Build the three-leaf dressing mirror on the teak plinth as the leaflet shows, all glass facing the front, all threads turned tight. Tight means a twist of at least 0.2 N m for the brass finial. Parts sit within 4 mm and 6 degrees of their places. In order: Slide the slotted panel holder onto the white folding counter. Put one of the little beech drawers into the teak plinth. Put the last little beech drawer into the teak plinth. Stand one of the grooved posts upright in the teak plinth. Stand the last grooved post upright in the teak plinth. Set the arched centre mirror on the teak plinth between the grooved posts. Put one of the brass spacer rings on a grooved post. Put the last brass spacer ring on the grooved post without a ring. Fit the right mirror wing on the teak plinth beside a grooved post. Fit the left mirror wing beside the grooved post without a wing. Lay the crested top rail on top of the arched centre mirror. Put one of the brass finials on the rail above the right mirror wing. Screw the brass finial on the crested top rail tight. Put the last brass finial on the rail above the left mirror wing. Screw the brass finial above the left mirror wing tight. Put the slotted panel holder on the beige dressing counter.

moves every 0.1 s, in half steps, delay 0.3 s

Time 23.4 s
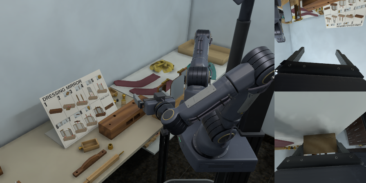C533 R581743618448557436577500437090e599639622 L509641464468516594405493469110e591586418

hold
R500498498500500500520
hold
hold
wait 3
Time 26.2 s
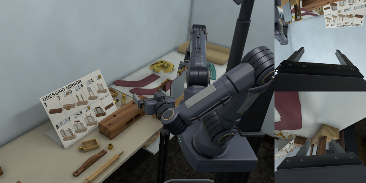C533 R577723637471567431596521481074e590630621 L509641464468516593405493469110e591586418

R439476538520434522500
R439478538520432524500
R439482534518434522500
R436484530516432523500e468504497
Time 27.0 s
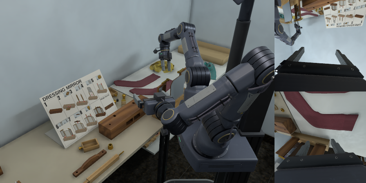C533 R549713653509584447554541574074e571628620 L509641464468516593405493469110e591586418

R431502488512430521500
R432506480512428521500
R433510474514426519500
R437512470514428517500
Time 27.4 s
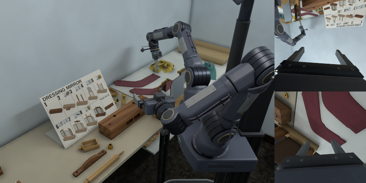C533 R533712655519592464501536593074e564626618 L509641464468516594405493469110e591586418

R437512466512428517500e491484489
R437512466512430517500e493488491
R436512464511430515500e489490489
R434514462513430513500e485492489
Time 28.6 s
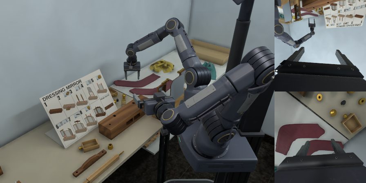C533 R487721634500599516400501492074e552620610 L509641464468516594405493469110e591586418

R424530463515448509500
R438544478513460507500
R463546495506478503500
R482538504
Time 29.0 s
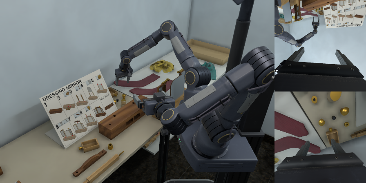C533 R470725624484596524415499447074e544624609 L509641464468516594405493469110e591586418

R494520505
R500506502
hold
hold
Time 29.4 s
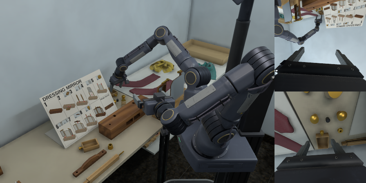C533 R460734622477594525427500431074e537632610 L509641464468516594405493469110e591586418

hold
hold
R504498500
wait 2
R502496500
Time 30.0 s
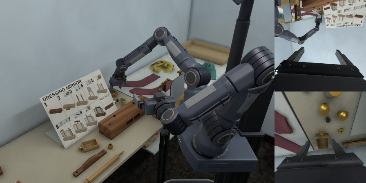C533 R460735622477594525427500432074e536633610 L509641464468516594405493469110e591586418

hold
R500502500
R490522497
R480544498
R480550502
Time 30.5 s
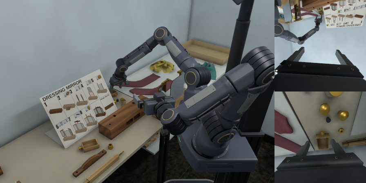C533 R460735622477594525427500432074e536633610 L509641464468516594405493469110e591586418

R487542507
R495522507
hold
hold
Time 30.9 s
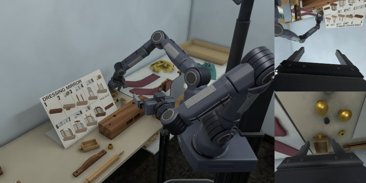C533 R457743622477594525427500432074e532640610 L509641464468516594405493469110e591586418

R502498498
R502498498500500502460
R502498498500500500460
R502498500500500500460
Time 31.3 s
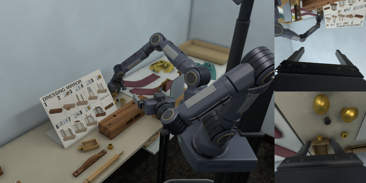C533 R456746623477594525427500432074e531642610 L509641463468516594405493469110e591586418

hold
R502498500500500500460
R502498500500500500460
R500498500500500500490
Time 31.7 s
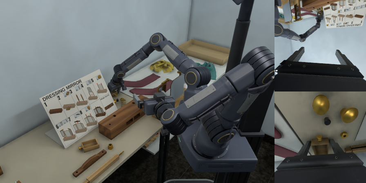C533 R456746623477594525427500432063e531642610 L509641464468516594405493469110e591586418

R502498498500500500490
R502498498500500500490
hold
hold
hold
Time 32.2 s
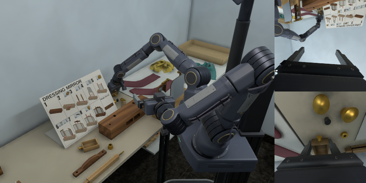C533 R456746623477594525427500432056e531642610 L509641464468516594405493469110e591586418

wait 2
R502472500e511492505
R502442498
R502408498500498502500
R503390490498496502500
R510386475496496500500
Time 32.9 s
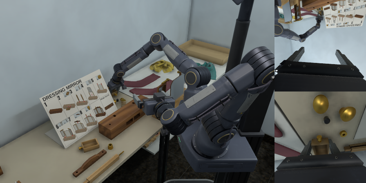C533 R456741623477594525427500432056e533639610 L509641464468516594405493469110e591586418

R522402456494496501500
R536434428494494501500
R549464401494494503500e534446481
R556484384494494503500
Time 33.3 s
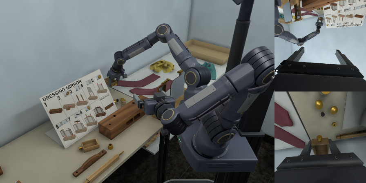C533 R457720619475594523429498430056e539628608 L509641464468516594405493469110e591586418

R560494386494494501500
R560498384494494501500
R560502384496494500500
R560504384e495476472
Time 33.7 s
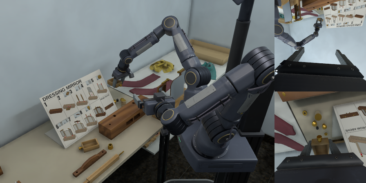C533 R467713598473595518432494427056e546615604 L509641463468516594405493469110e591586418

R560504384498496498500
R560508384
R558510386500498498500
R558514386502498496500
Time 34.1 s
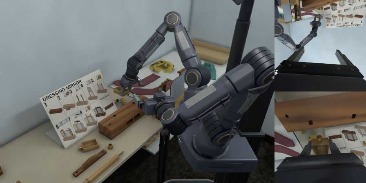C533 R482714570472595514435492424056e547607595 L509641463468516594405493469110e591586418

R556514390504500496500e432516462
R558514388504500496500e421524451
R554514393504500496500e420526439
R548516407504500496500e428526434
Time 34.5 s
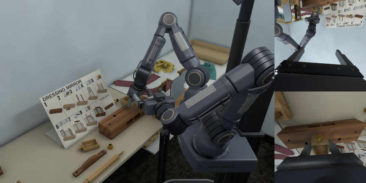C533 R492716549474595515436494423056e540606590 L509641463468516594405493469110e591586418

R538520430e440528441
R513538469502502498500e451536466
R492558501
R487570511
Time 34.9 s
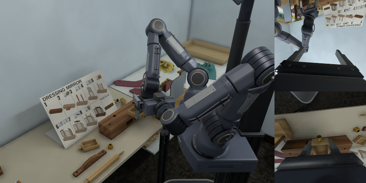C533 R503720528476595518436498423056e523612577 L509641463468516594405493469110e591586418

R495572509500498500500
R498556504
R500540502500500500500
R502520500
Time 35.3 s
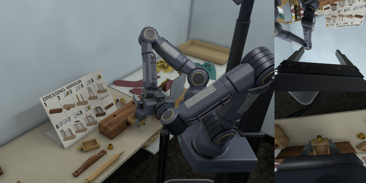C533 R502733527478596519435500424056e513621572 L509641463468516594405493469110e591586418

hold
hold
hold
hold
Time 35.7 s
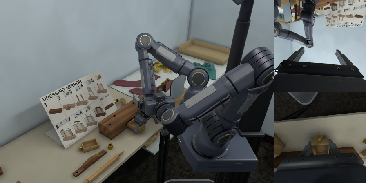C533 R502741527478596519436500424056e508629570 L509641463468516594405493469110e591586418

R500498502
R497498506
R495500509
R493500509
R493498509
R495498509
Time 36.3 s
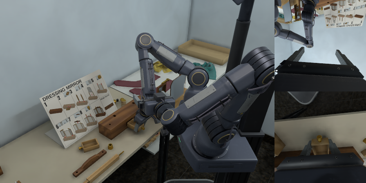C533 R501741528478596519436500423056e508628570 L509641463468516594405493469110e591586418

R497500506500500502500
hold
hold
hold
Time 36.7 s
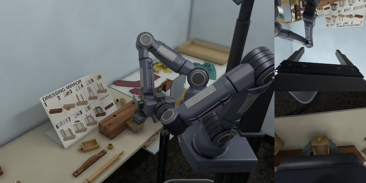C533 R499741529478596519436500424056e509628572 L509641463468516594405493469110e591586418

R489500511502500504500e501506508
R476502520505500506500
R468502527505500506500
R469502529
R472500527
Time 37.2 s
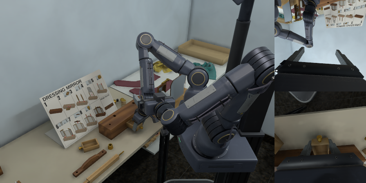C533 R498741530476595520436500424056e509629573 L509641463468516594405493469110e591586418

R476498520500500502512
R487498513
hold
hold
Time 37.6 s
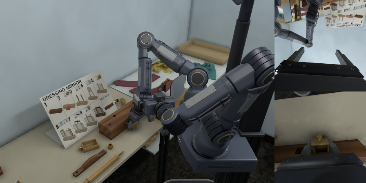C533 R491742536474594521436500424056e510628576 L509641463468516594405493469110e591586418

R504498498
R515500489
R526500479
R530498475
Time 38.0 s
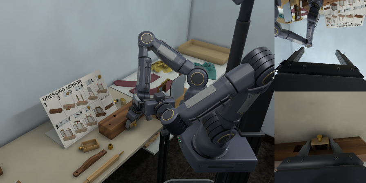C533 R489741538474594522435499424068e511628577 L509641463468516594405493469110e591586418

R526498479
R517500488
hold
hold
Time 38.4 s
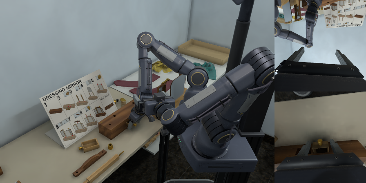C533 R493741534473594522436499424068e509629574 L509641463468516594405493469110e591586418

R502498500500500500460
R502498500500500500460
R502498500500500500460
R500500502500500500465
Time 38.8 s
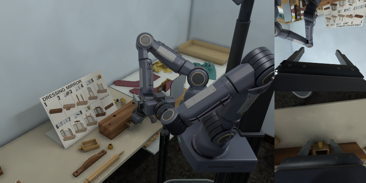C533 R495742532473594522436499424068e508629572 L509641463468516594405493469110e591586418

hold
hold
R500498502
R491498509
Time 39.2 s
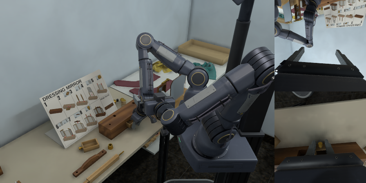C533 R495742532473594522436499424027e508629572 L509641463468516594405493469110e591586418

R480498518
R476498522
R476498522e508502521
R483500516
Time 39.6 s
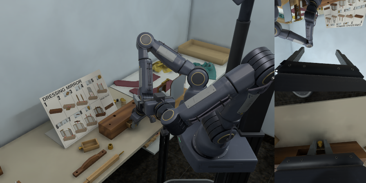C533 R494742534474594522436500423024e509629573 L509641463468516594405493469110e591586418

R489500511
hold
hold
hold
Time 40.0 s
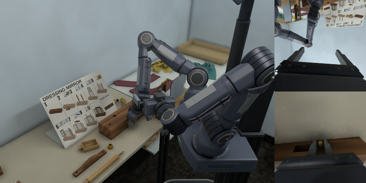C533 R489742538474594522436500424024e511628577 L509641463468516594405493469110e591586418

hold
R513476493
R522452480498504500540
R517434466490514505540
R500428460483528510540
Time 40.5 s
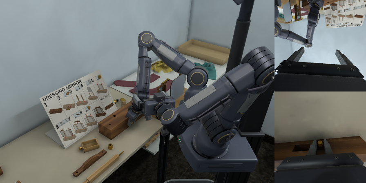C533 R489741538474594522436500424024e511628577 L509641463468516594405493469110e591586418

R466440459473540513540
R436458460465546513533
R422470459461550512500e504510520
R422476459459554510500e494520517
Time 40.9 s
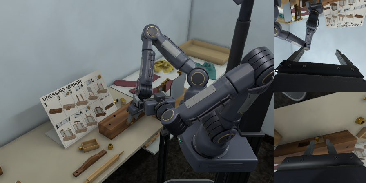C533 R490727530472594517425489434048e516619576 L509641463468516594405493469110e591586418

R424482457461556508500e485526507
R426488455462558503500
R429494454465560495500
R429496454469562489500
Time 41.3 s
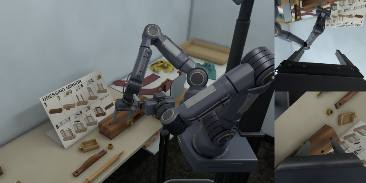C533 R473721521468595501408469474074e517620579 L509641463468516594405493469110e591586418

R431498454474562484500
R435500454482562482500
R433502454488564477500e454550434
R434506456494564474500e453560422
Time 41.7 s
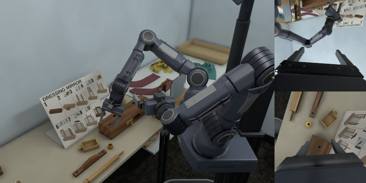C533 R457720511471595492407474525074e511627576 L509641463468516593405493469110e591586418

R434508460498560476500
R438508462500554480500
R447522467502548482500
R453542472503546484500
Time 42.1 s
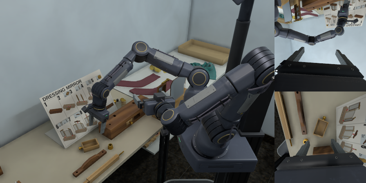C533 R443721501486599495427493567074e502637562 L509641463468516593405493469110e591586418

R470550483503532490500
R487544495502516498500
R496528502
R500508504500502502500
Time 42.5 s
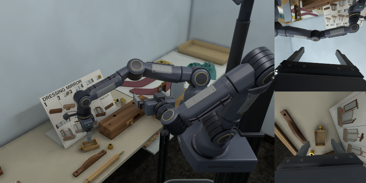C533 R432728494500600500454500589074e496652540 L509641463468516593405493469110e591586418

hold
hold
hold
hold
